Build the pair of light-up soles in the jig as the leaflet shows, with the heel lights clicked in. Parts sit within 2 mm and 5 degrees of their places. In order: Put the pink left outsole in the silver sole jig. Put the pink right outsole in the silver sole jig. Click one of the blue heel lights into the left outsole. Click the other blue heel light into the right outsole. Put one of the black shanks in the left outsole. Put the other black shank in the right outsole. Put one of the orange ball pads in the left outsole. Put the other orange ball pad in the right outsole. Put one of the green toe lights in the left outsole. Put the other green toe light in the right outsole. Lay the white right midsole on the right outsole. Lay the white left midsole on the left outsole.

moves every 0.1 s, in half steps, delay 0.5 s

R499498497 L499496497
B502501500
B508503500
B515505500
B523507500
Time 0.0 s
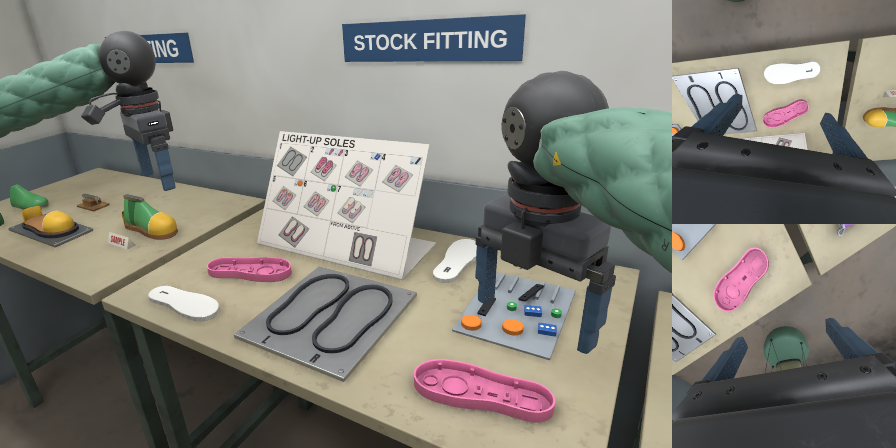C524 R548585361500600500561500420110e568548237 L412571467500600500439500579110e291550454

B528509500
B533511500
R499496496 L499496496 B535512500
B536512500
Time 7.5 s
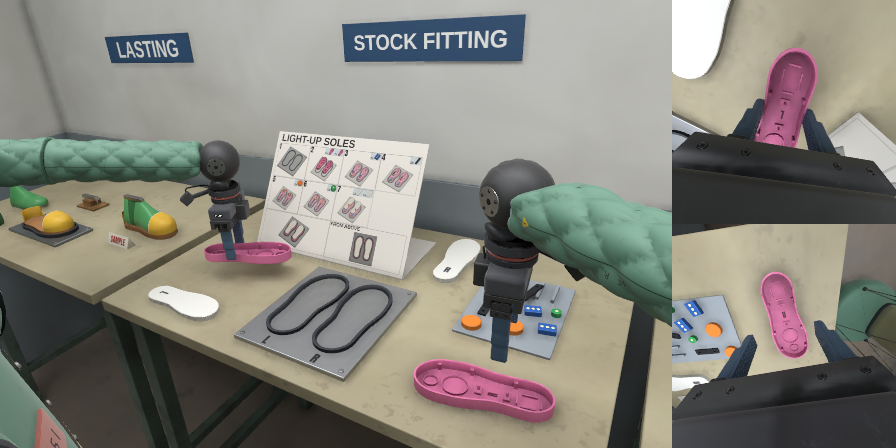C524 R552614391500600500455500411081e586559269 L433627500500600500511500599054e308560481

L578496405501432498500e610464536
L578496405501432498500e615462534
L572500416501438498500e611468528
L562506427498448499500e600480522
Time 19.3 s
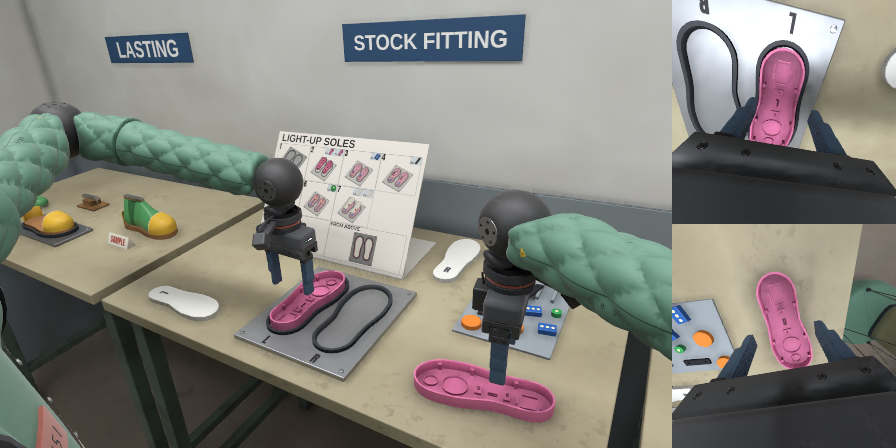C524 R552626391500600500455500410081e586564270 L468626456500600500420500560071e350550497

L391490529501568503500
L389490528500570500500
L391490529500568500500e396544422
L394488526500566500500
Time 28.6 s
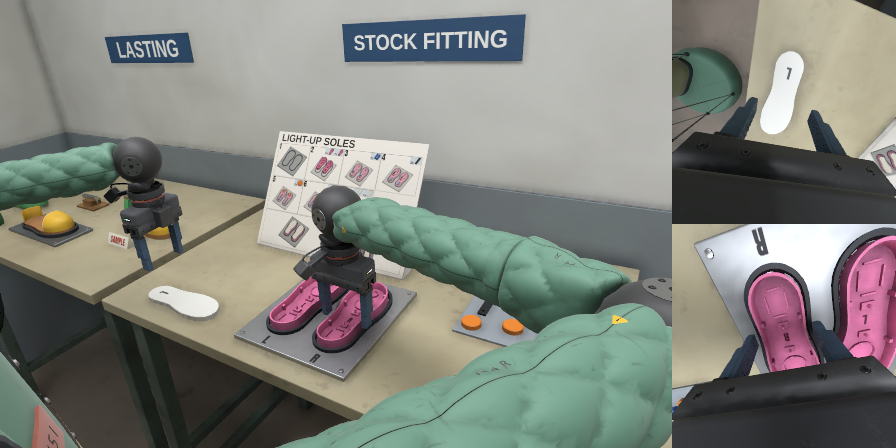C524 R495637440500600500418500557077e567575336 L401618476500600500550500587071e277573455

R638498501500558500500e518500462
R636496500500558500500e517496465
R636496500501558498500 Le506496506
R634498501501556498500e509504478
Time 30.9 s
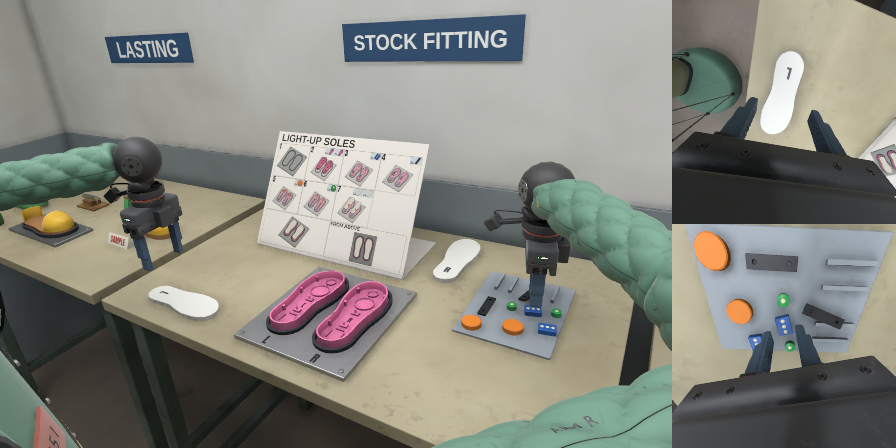C524 R583634441500600499531501595032e578572315 L401618476500600500550500587071e277574455

R497530497500496500500
R498524499
R501512498
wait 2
R499496497502500501478
hold
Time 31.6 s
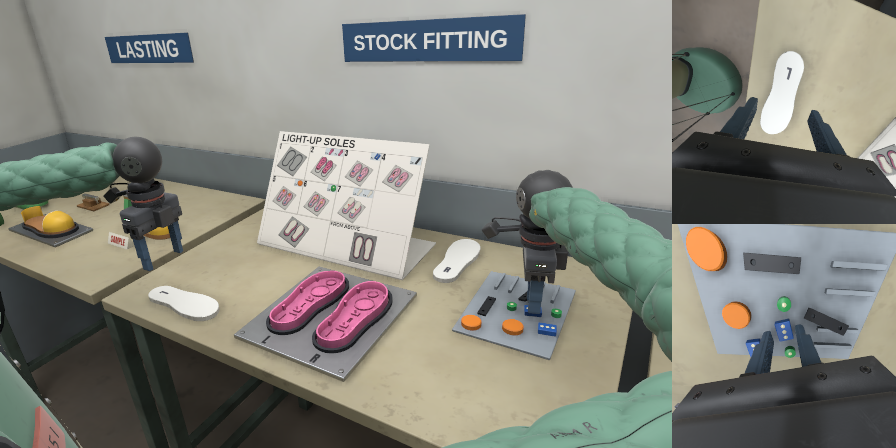C524 R582638442500600500529500596032e578574315 L401618476500600500550500587071e277574455

R499498497500500500500
hold
hold
hold
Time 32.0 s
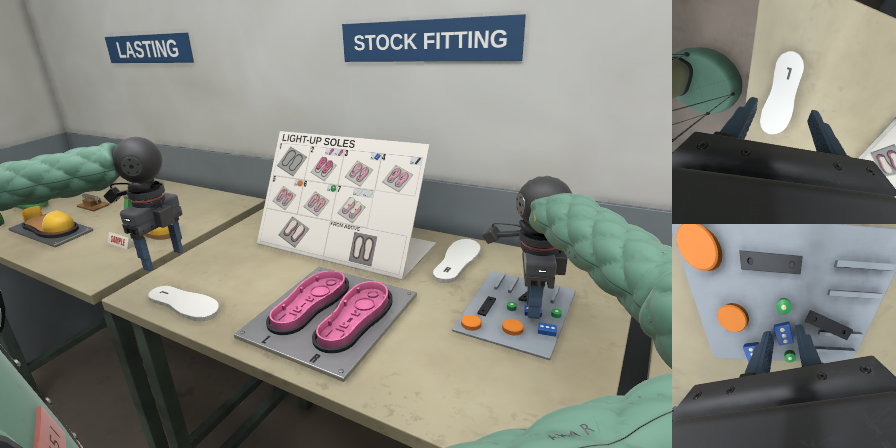C524 R582640442500600500529500596032e577575315 L401618476500600500550500587071e277574455

R499474497
R497450497
R486432498500496500500
R467438498500490500500
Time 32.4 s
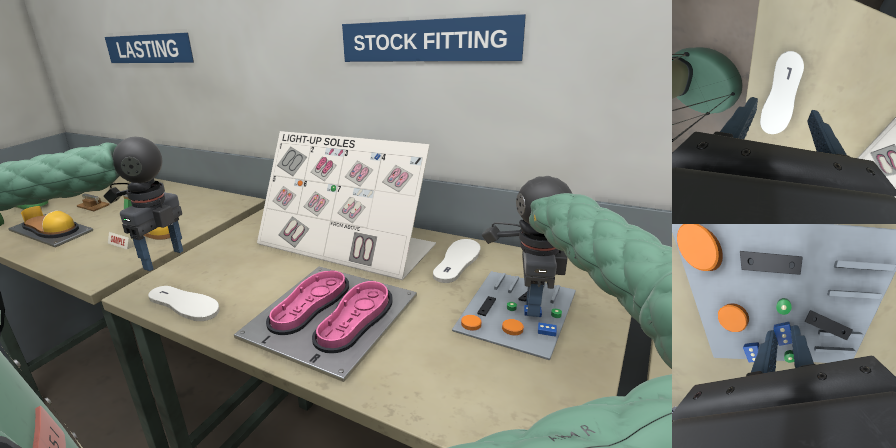C524 R582640442500600500529500596021e577575315 L401618476500600500550500587071e277574455

R433452500500478500500
R401472501500468500500
R382490501500462500500
R372496502500460500500
R372496502499460502500
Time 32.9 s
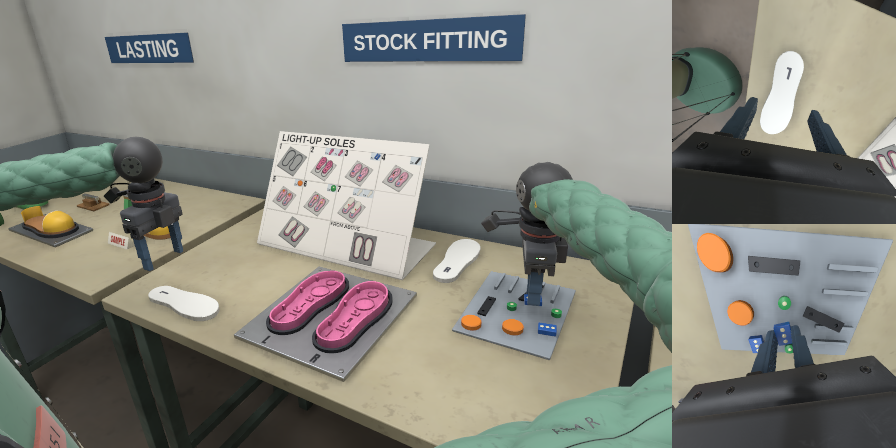C524 R581632442500600500528500596021e578571315 L401618476500600500550500587071e277574455

R370496502499460502500
R372498500499460502500e479502548
R372498500500460500500
R372496502500458500500
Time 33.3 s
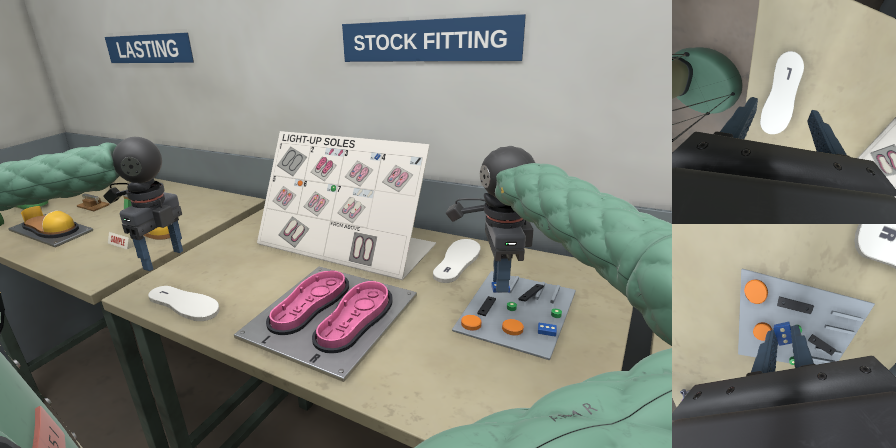C524 R567626442500600500512500599021e577569316 L401618476500600500550500587071e277574455

R369496504500458500500
R372498502499460502500
R372498502499460502500
R374496501502460501500
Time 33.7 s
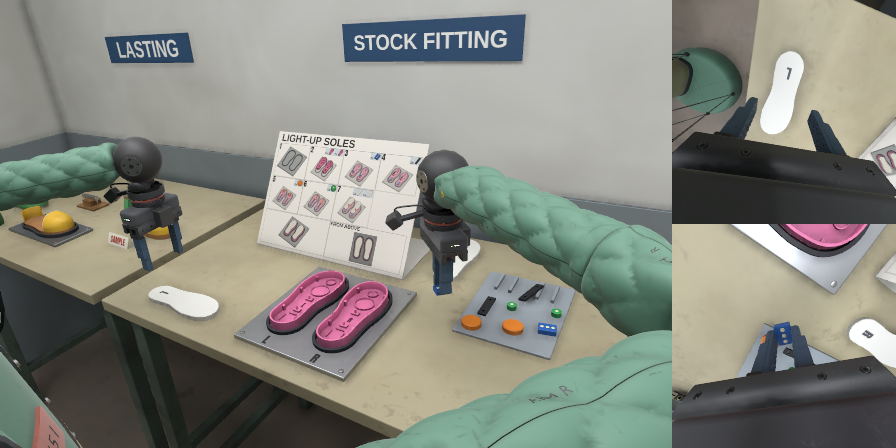C524 R537626444500600500480500598021e575569322 L401618476500600500550500587071e277574455

R370496502502460501500
R374496501500462500500
R376498501500460500500
R395504501500466500500
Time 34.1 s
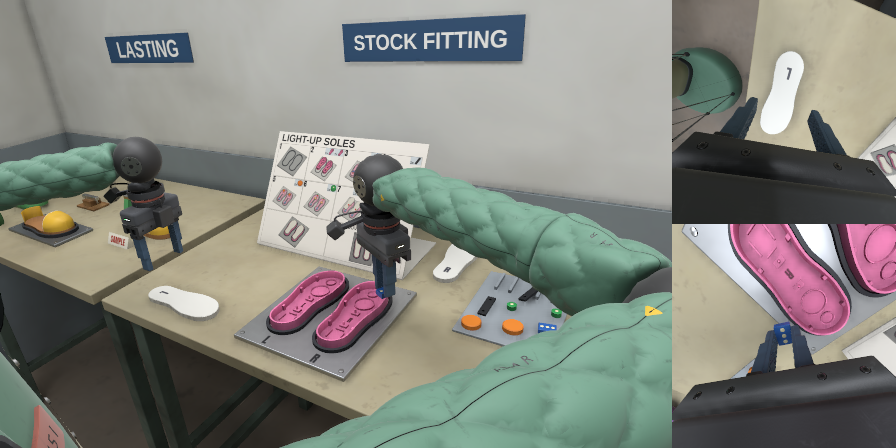C524 R514626445501600500456500590021e570569333 L401618476500600500550500587071e277574455

R416512501499474502500
R448528499499484502500
R478540497502492501500
R494538498
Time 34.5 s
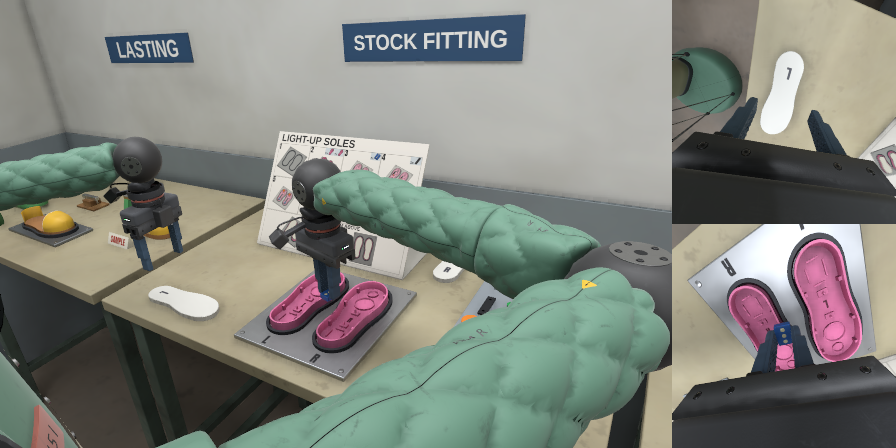C524 R485626446500600500430500571021e562569346 L401618476500600500550500587071e277574455

R499528497
R499514497
hold
hold
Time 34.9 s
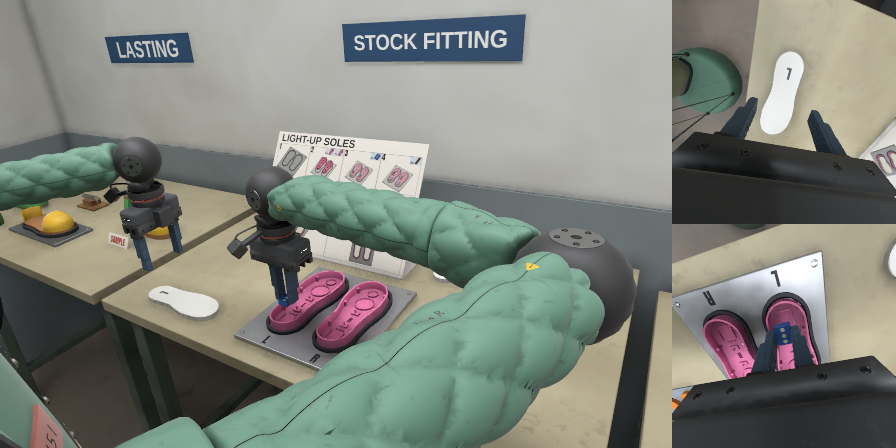C524 R467629447500600500417500556021e554571355 L401618476500600500550500587071e277574455

hold
hold
hold
hold
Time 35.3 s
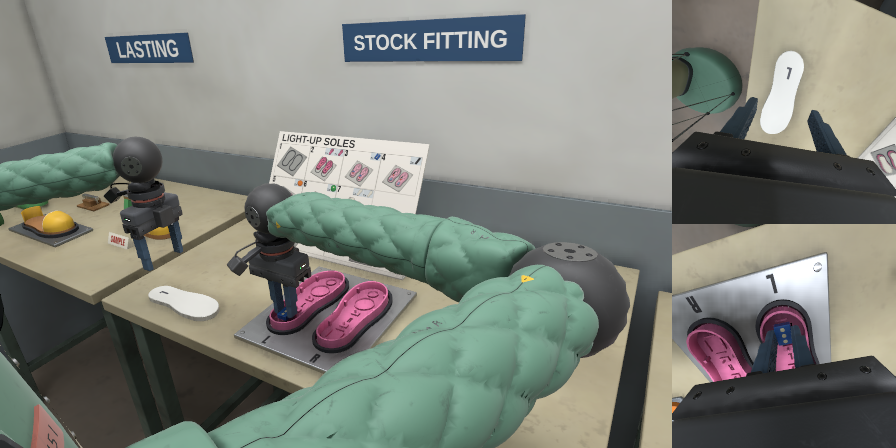C524 R466636447500600500416500555021e554575356 L401618476500600500550500587071e277574455

hold
hold
hold
hold
R501498498
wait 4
R501498496
R501502496
R501506496
R499504497
hold
hold
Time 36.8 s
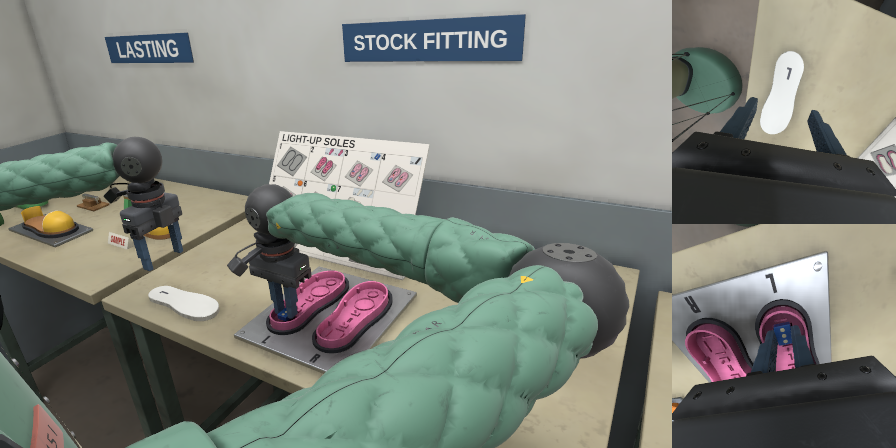C524 R466636447500600500417500555021e554575356 L401618476500600500550500587071e277574455

hold
R501504498
R501510498
R501514498
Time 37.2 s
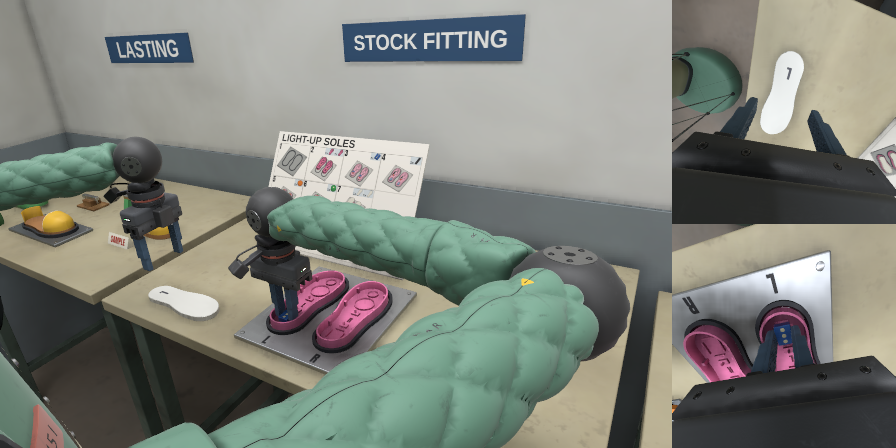C524 R466638447500600500417500555021e554576355 L401618476500600500550500587071e277574455

R501520498
R501526498
R501530498
R501532498
hold
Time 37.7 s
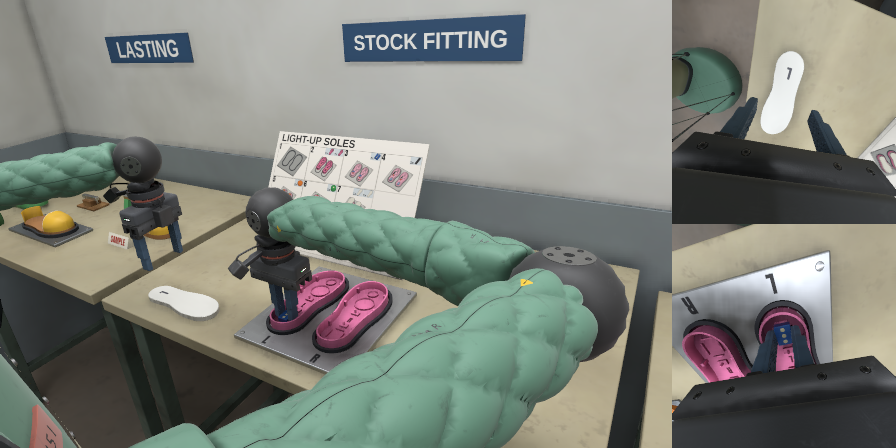C524 R466638447500600501416500555021e554576355 L401617476500600500550500587071e277573455

hold
R499518497
R499510497
R499500497
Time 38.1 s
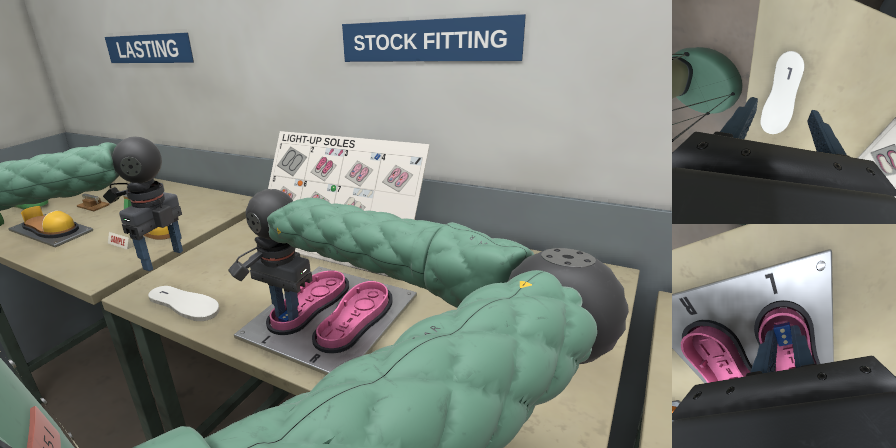C524 R466638447500600501416500555021e553576355 L401618476500600500550500587071e277573455

R499494497
R499492497
R499490496
hold
R501494496500500500500
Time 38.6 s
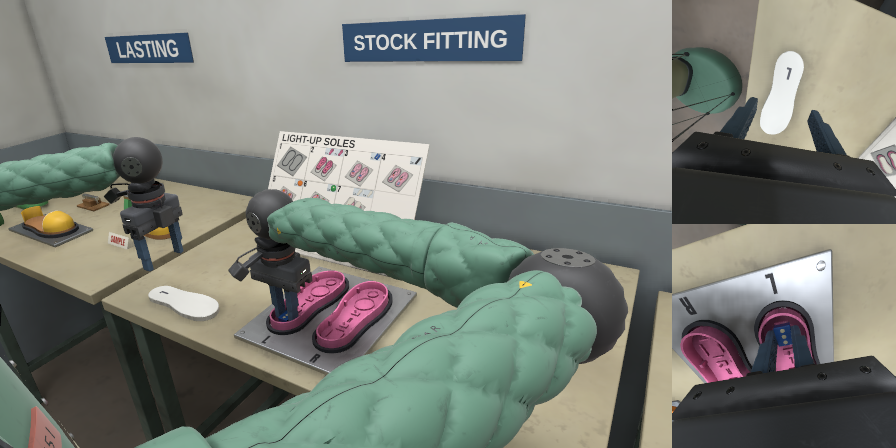C524 R466639447500600501416500555021e553576356 L401618476500600500550500587071e278573456

hold
hold
hold
hold
